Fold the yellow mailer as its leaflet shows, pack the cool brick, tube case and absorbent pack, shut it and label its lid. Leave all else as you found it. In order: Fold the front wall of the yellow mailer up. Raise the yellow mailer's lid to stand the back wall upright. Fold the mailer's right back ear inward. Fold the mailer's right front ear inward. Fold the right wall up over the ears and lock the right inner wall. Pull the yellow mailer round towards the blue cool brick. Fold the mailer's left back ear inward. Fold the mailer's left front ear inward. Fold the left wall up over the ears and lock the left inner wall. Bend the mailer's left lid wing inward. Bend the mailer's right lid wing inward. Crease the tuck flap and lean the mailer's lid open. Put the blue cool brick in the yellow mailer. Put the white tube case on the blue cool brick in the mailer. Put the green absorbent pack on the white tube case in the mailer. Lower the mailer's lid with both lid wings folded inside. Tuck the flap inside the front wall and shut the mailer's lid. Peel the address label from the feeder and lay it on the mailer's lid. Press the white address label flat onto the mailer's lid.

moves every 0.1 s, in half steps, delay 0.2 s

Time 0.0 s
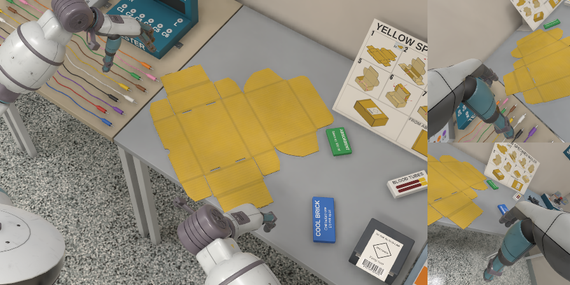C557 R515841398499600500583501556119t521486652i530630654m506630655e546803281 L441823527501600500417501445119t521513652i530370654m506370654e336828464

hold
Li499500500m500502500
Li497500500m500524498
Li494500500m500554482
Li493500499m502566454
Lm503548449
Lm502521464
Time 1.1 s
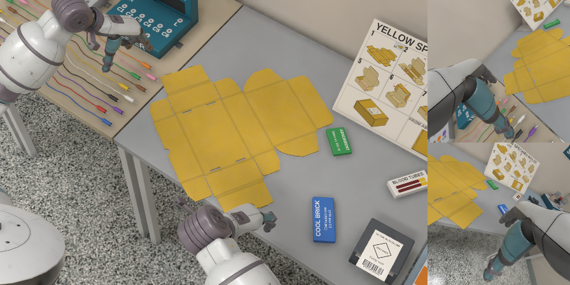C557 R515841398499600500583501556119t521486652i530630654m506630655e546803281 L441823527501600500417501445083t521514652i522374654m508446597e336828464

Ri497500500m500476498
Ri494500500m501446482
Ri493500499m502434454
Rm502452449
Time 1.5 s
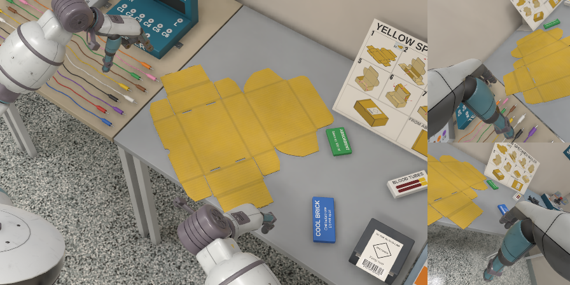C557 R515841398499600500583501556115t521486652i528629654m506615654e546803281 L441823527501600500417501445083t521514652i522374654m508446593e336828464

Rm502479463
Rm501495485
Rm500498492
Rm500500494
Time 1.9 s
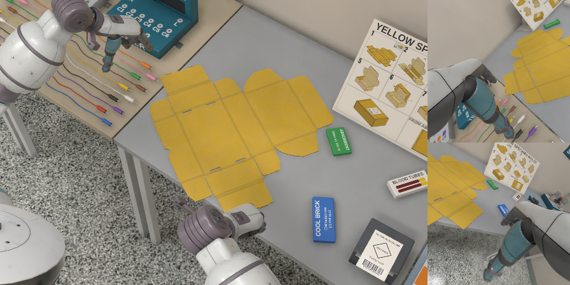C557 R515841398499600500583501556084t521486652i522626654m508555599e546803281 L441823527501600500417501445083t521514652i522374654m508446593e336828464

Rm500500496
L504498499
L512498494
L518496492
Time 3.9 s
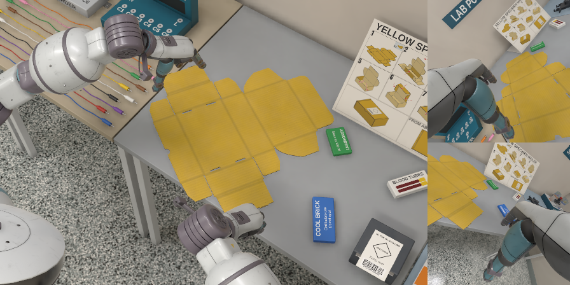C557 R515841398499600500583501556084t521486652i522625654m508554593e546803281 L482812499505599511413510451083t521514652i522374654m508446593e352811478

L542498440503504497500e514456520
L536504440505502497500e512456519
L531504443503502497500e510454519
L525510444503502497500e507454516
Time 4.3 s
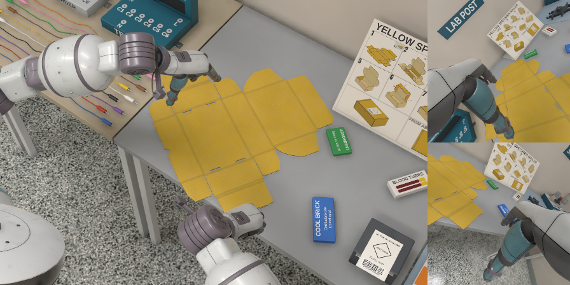C557 R515841398499600500583501556084t521486652i522625654m508554593e546802281 L490812487507599514413513453083t521514652i522374654m508446593e356803482

L518512447e503452515
L511514449501500496500e501452513
L507518452e499454512
L502520455e497452512
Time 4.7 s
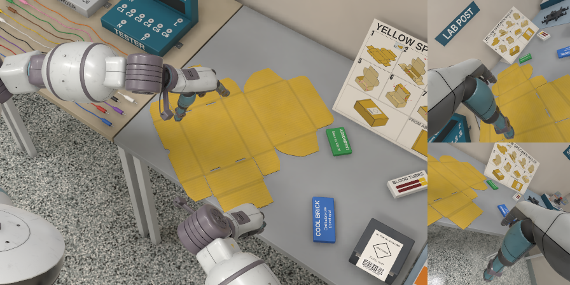C557 R515841398499600500583501556084t521486652i522625654m508554593e546802281 L495814476509598516413515454083t521514652i522374654m508446593e358793485

L497522458498500498500e494456509
L492524461e492458507
L489526465498498500500e492460507
L487524468496498499500e493460505
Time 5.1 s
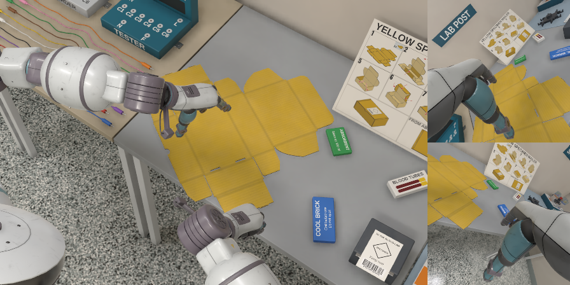C557 R515841398499600500583501556084t521486652i522625654m508554593e546803281 L495818468510598516413517454083t521514652i522375654m508446593e358786487

L482526471496496499500e491462504
L479524475496496499500e487466503
L479526477496496499500e489470502
L478524479494496499500e485470501
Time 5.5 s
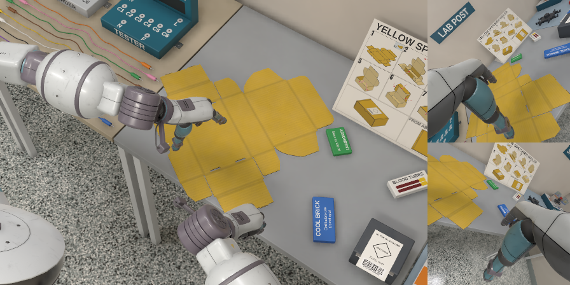C557 R515842398499600500583501556084t521486652i522625654m508554593e546803281 L491824461510598515414516451083t521514652i522375654m508446593e355777488

L478524481e488474499
L477522483494496501500e485474501
L477522485494496501500e486482499
L478516487494496501500e486482499
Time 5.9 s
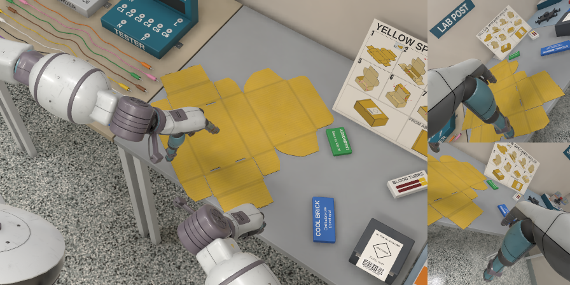C557 R514841398499600500583501556084t521486652i522625654m508554593e546803281 L487829457510599512415515449083t521514652i522375654m508446593e353772488

L480516487e490480500
L482514490496498501500e492484498
L486512491496496499500e492490498
L487512493e494490499
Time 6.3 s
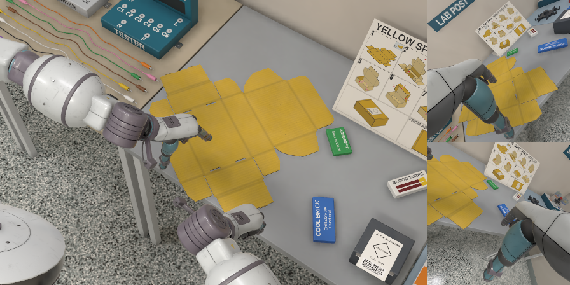C557 R514841398499600500583501556084t521486652i522625654m508554593e546803281 L483832455510599510416514447083t521514652i522375654m508446593e351769488

L489510493498498500500e492492500
L491508494498498502500e496494501
L493504496e498496500
L497502497
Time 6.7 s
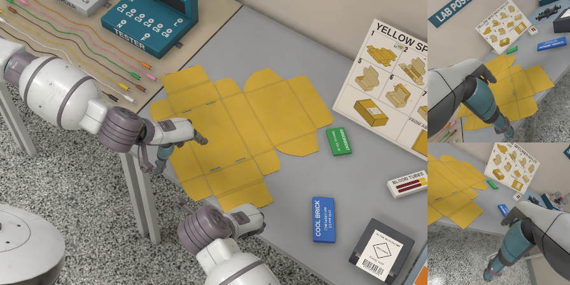C557 R515841398499600500583501556084t521486652i522625654m508554593e546803281 L480834453510599508418513445083t521514652i522375654m508446593e349767488

hold
L500500500498500500500
hold
hold
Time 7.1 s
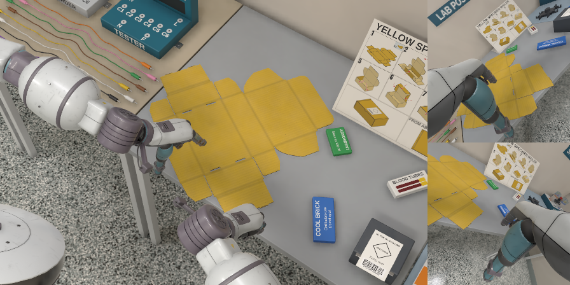C557 R515841398499600500583501556084t521486652i522625654m508554593e546803281 L480834453510599507418512444083t521514652i522375654m508446593e349766488

hold
B500501500
B500503499
B500506498
B501509498
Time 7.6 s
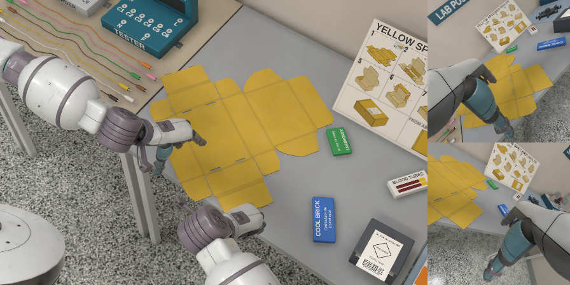C557 R514841398499600500583501556084t521486652i522625654m508554593e546803281 L480834453510599507418512444083t521514652i522375654m508446593e349766488

B501513498
B501516497
B501519495
B501521495
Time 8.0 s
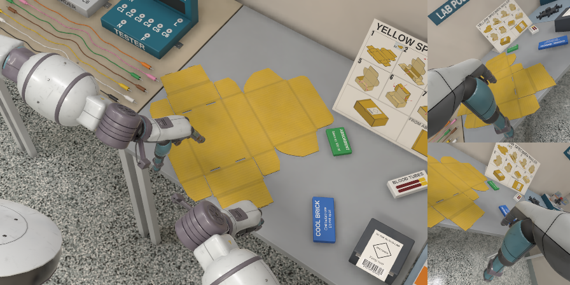C557 R513841402499600500583501555084t521486652i522625654m508554593e543803284 L478834457510599507417512445083t521514652i522375654m508446593e348766492

B501524494
B501526494
B501529493
B502531493
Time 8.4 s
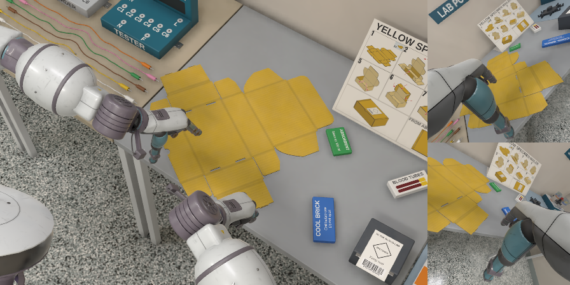C557 R509841407499600500584501554084t521486652i522625654m508554593e538803290 L476834463510599506417512446083t521514652i522375654m508446593e346766501

B502533492
B502535492
B502537492
B502539491
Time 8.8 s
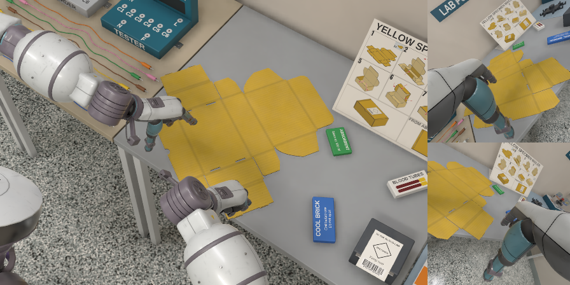C557 R505841416499600500585501552084t521486652i522625654m508554593e531803298 L472834473510599506415512448083t521514652i522375654m508446593e343766513

B502540491
B502541491
B502541491
B502542490
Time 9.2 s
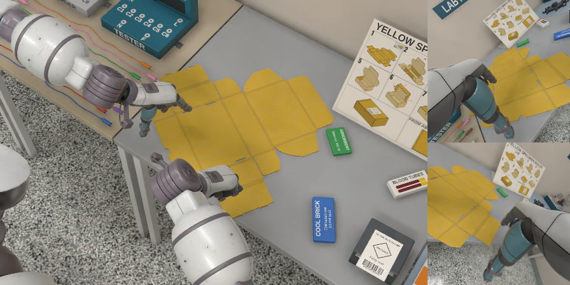C557 R499841427499600500587501550084t521486652i522625654m508554593e522803308 L468834485511599506414512450083t521514652i522375654m508446593e340766528

B503543490
B503543490
B503543490
B502543490
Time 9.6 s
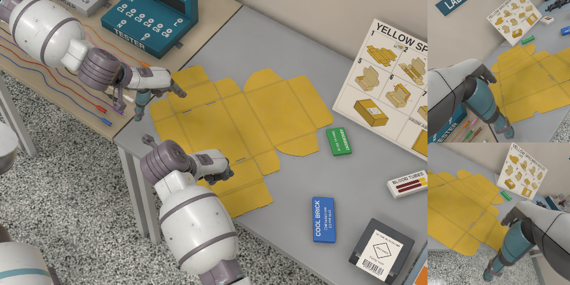C557 R493841439499600500588501548084t521486652i522625654m508554593e513803320 L464834497511599506413512453083t521514652i522375654m508446593e337766544

L500500498 B502542490
B502541490
B502540491
B502540491
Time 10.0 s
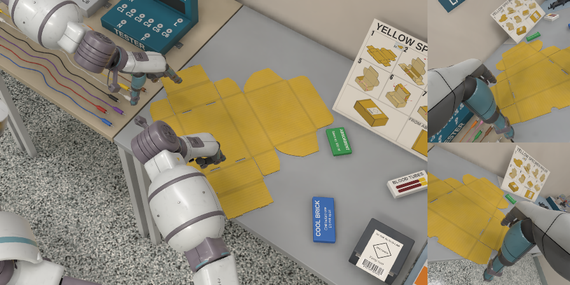C557 R488841451499600500589501545084t521486652i522625654m508554593e505803331 L460834510511599505411512455083t521514652i522375654m508446593e335766560

B502538491
B502537491
B502535492
B502533493
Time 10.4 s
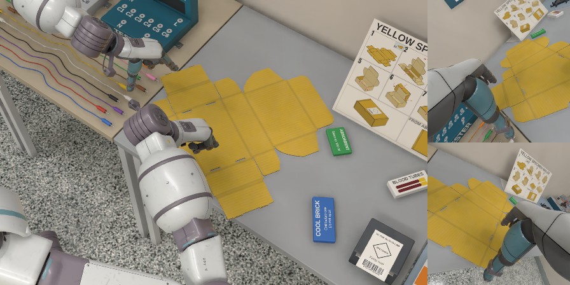C557 R483841462499600500590501543084t521486652i522625654m508554593e497803341 L457834521511599505410512457083t521514652i522375654m508446593e333766575

B502530493
B502528494
B501526494
B501523495
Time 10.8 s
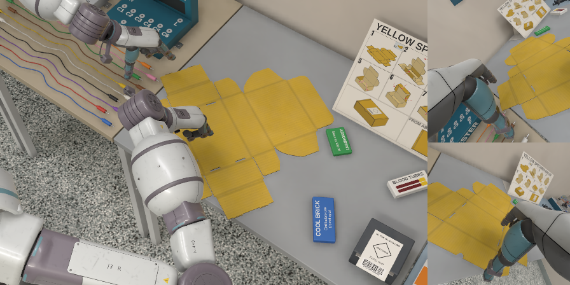C557 R480841471499600500591501541084t521486652i522625654m508554593e491803350 L455834531511599505410512459083t521514652i522375654m508446593e332766587

B501521495
B501518496
B501515496
B501511497
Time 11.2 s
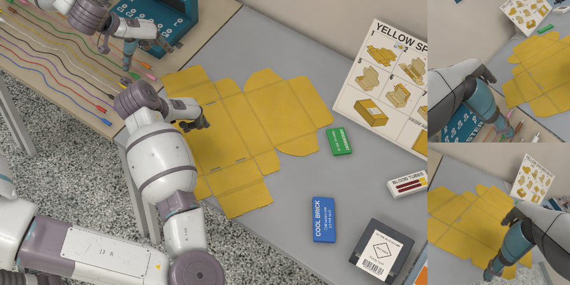C557 R478841477499600500592501540084t521486652i522625654m508554593e488803355 L454834537511599505409512460083t521514652i522375654m508446593e331766594

B500509498
B500506499
hold
hold
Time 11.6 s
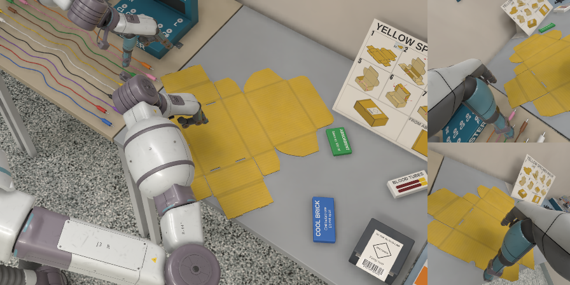C557 R477841480499600500592501539084t521486652i522625654m508554593e486803359 L453834540511599504409512461083t521514652i522375654m508446593e331766599

hold
R532500503500476500500t500501500i499498500 L508508463t500499500i499502500
R564500508500452500500t500504501i499495500 L513516425t500496501i499505500
R586500509500438500500t500508501i500493500 L521524388t500493501i500507500e621518492
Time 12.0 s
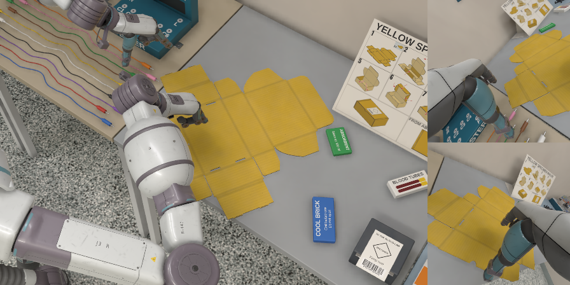C557 R478841481499600500590501544083t521486652i522624655m508554593e486802358 L453835539511599504409512461082t521513652i522376654m508446593e333767599

R590502508502436500500t500510501i500494499 L526530373t500490501i500506499e646522481
R590500510502434500500t500511500i500494498 L528534365502502500500t500489500i500506498e663530467
R590500512502434500500t500510500i500494499 L526542366t500489500i500506499e664540455
R585500513504434501500t500510500i500492500 L524552374t500490500i500508500e654550444
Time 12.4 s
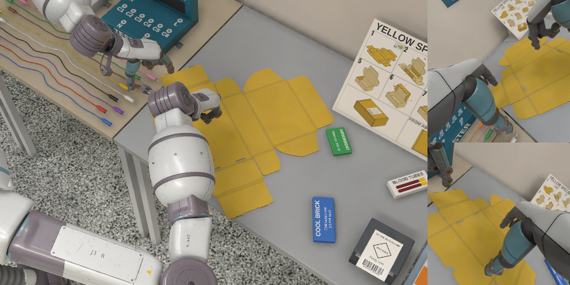C557 R493842482500600498567501574068t522496653i522614655m508554593e485797349 L457839518511599504409512461068t522504653i521386655m508446593e352770598

R581506514504434501500t500511500i500491496 L521562386t500489500i500510496e634558440
R572514518504434501500t500510497i501489490 L518558408t500490497i501511490e602554445
R563524522502434500500t501511491i500495494 L513546433t501489491i502510486e571542456
R556528525502436500500t501508489i501496492 L507524467t502489484i503508485
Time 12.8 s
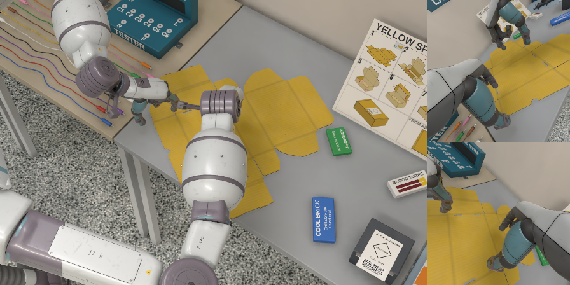C557 R511843486500600499522501598046t522511653i522600650m508554593e486791348 L462851491511599505408512462046t522489653i522400650m508446593e388782585

R551530528502436500500t500502495i501498495 Lt502491483i501503492
R548530525500436500500t500501496 L500500502t501495490i501503496
R544528524500440500500t500502497i500499500 Lt500496495i500504498
R528518514500462500500t500502496i500500499 Lt500497499i501504499
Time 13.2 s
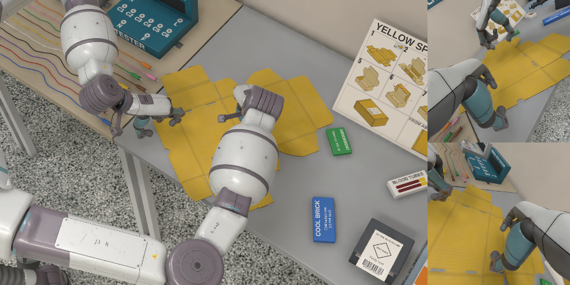C557 R522849491500600500477500597037t522518644i523596642m508554593e489795362 L463854487511599505408512462029t524476635i524407636m508446593e392785582

R511508507
Lt500498500
Lt500500501i500503499m500500499
Lt500499500i499500500
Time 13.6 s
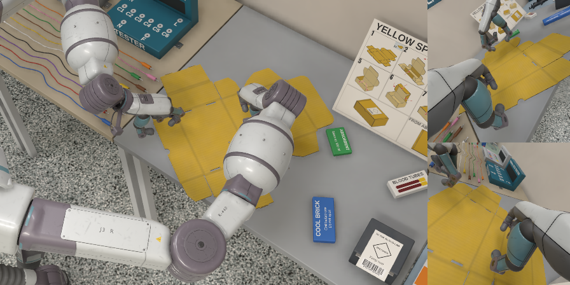C557 R526852493499600500461500592035t523520640i523596641m508554593e489797370 L464855487511599505408512462024t524473634i525411635m508446593e392785582

R503522507 L507516504500500502500t500499499i500499500
R504556517 L521544509499500504500
R502584521e492534529 L528566512497500505500m500500501e499524496
R500586518e492532525 L528570514497500505500e499524494
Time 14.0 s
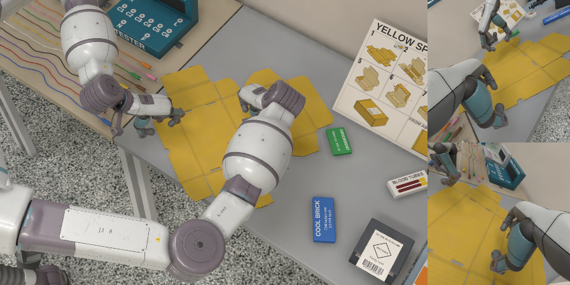C557 R526856494500600500462500592035t522520640i523596641m508554593e489799372 L465858487510599505408511462023t524472633i525411635m508446592e392787581

R502574511500500498500 L520558511e499522496
R499562504 L507546504e499522496
R498544500 L500528500
R498534498t501499501
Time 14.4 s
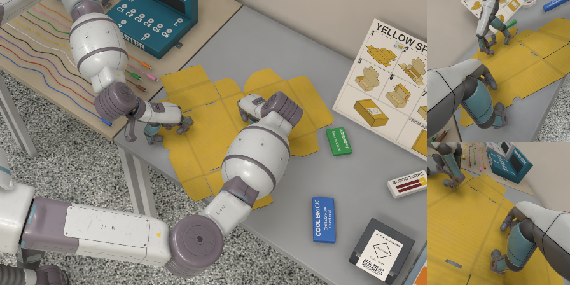C557 R526870497500600500461500592035t522520639i523596641m508554593e487805376 L469870489507600503408508462023t524472633i525411635m508446593e392791580

Ri500500502 L502510502
Lt500503502
hold
Rt501499502
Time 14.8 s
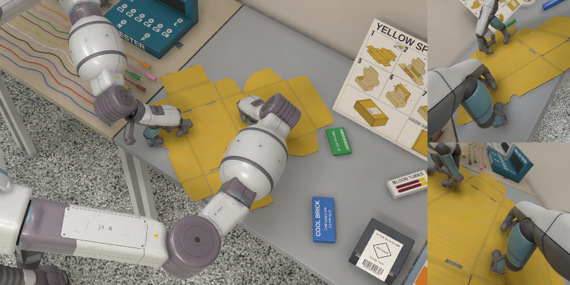C557 R526870497501600501462500592035t522520639i523596640m508554593e487805376 L468871489508600503408508462021t524470632i525411635m508446593e392792580

Lt501504503
Ri499501503 L502508502
L498504500
Rt501500503 L490500498t501505503
Ri499502503 L485500495
Ri499503503 L487502495t500504502
L498502500t499499499
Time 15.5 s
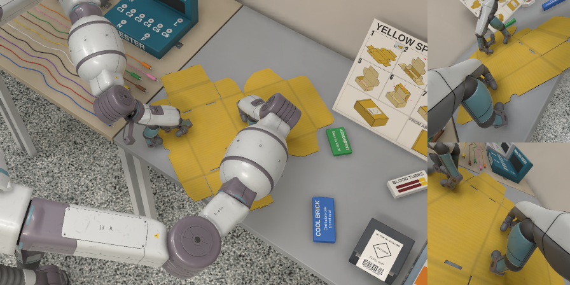C557 R526870497501600501462499592035t522519640i523595641m508554593e487805376 L467871488507600503408508462025t525473634i525411635m508446593e392792580

Ri499504502 L507504504t499498499
L513508507
L513508505
Rt502500502i499505502 L513508505t500499499
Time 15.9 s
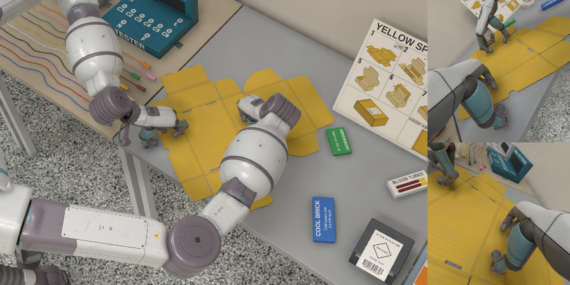C557 R526870497501600501462499592035t522520640i523595642m508554593e487805376 L466871488508600503408509462025t524473634i525411635m508446593e391793580

L513510505
Rt502500501 L515508507t500499500
L515508507e504494499
Ri499505502
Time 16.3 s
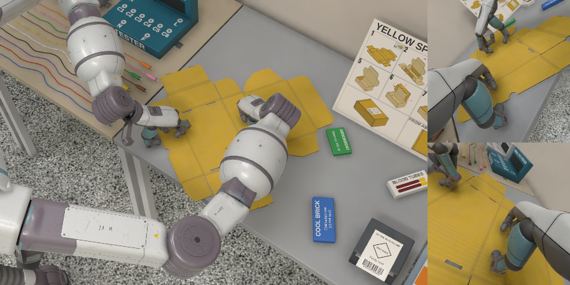C557 R526870497501600501462499592035t522520640i523595642m508554593e487805376 L467871488508600503408509462023t524472633i525412634m508446593e392793580

Rt503500501 Li499498501
Ri499506502 Lt501499500i499499501
hold
Li499498501
Ri499506502 L509508506t501498500
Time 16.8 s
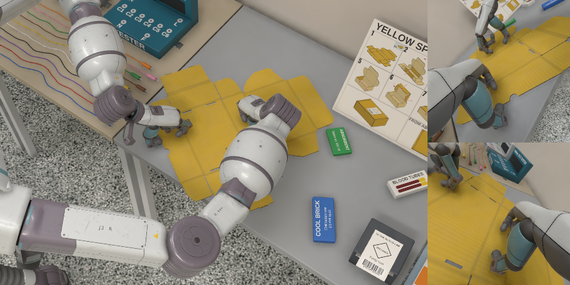C557 R526870497501600501462499592035t522520640i523596641m508554593e487805376 L468871489508600503408508462024t524473633i525412635m508446593e392792580

L513506507
L515494507i499498502
Rt503499501 L515478507
Ri499506502 L515456507500498500500i500501500
L519434508t500495498e505458507
L526420510t500495497e506448510
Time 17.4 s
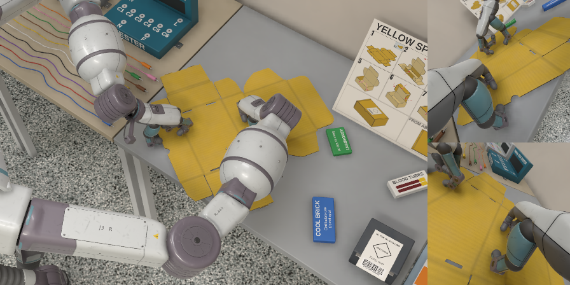C557 R526870497501600501462499592035t522520639i523596641m508554593e487805376 L469869489508600503408508462027t524475635i524410637m508446593e392791580

Rt502499501 L536410514t500494497i500501499e506440510
L545410518t501493496i500500499e507442508
L554410522t501492497e507442506
Rt501500501i499507502 L562416526t501492497e505446505
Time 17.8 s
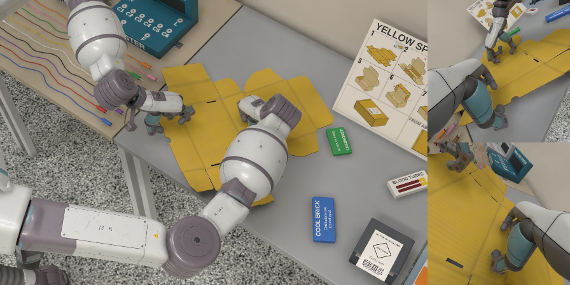C557 R526870497501600501462499592035t522520639i523596641m508554593e487805376 L472852490508600503408508461026t524476634i525411635m508446593e393779582

L571422530500500500500t501492497e506452501
L573432531e509456498
L571444530t502493498e509466496
Rt500499501i499506503 L558464523e509478496
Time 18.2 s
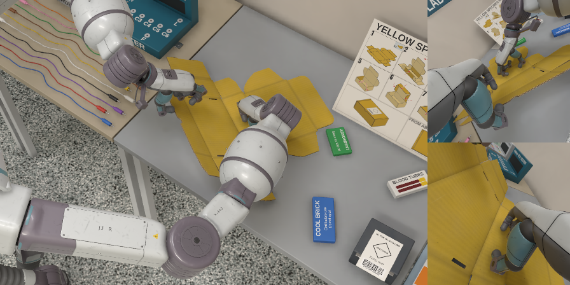C557 R526870497501600502462499592035t522521639i523597641m508554593e487805376 L482834495507600503408508461024t523473632i525411635m508446593e394769583

L536486514t502495500
Lt501497502
L505502503t499504503
Lt499505502
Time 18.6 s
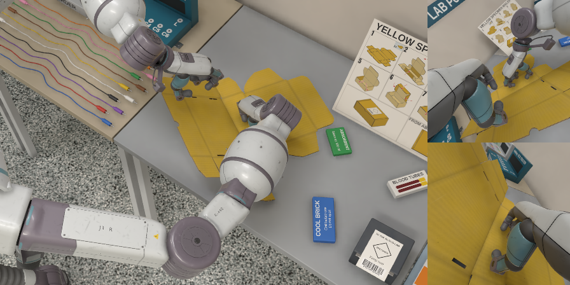C557 R526870497500600502462499592035t522521639i523597641m508554593e487805376 L490827498507600503408508461018t525467630i525411635m508446593e395766582

Rt499499501 Lt499505501
hold
L505506503
L509508506
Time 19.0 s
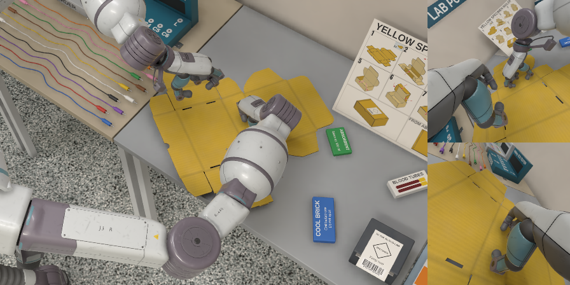C557 R526870497500600502462498592035t522521639i523597641m508554593e487805376 L490827498508600503408508461023t524472633i525411635m508446593e395766582

Rt498499501 L509508506
hold
Ri499506503
Rt498500501i499506504
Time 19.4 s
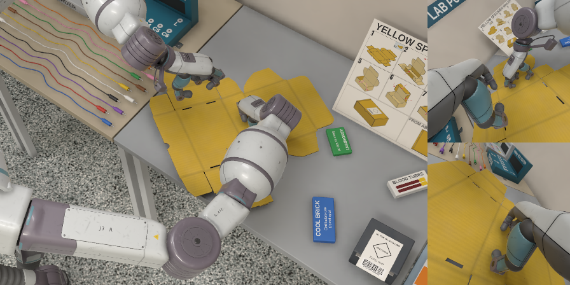C557 R526870497500600502462498592035t522521639i523597641m508554593e487805376 L491827498508600503408508461023t524472633i525411635m508446593e395766582

hold
Rt497500501 L496508499500500500500
L466518486501500496500
R500536498494498499500i499507503 L438536476505500489500e486524507
L425560471511500478500e488544506
L428584472512500472500e495566497
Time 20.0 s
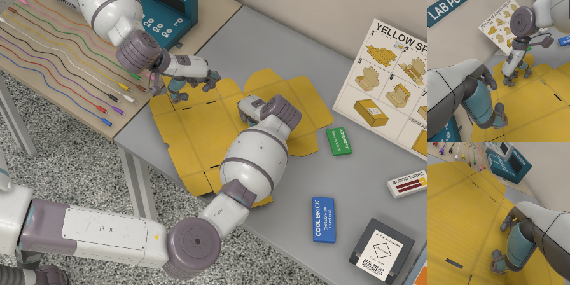C557 R526870497500600502462498592035t522520639i523596642m508554593e487805376 L486829496510599504408511461023t524472633i525411635m508446593e394767583

L436600473512500472500e500582490
Ri499508503 L448606478510500475500e502586484
L455612480508500481500e502588480
L468610487507500487500e502580480
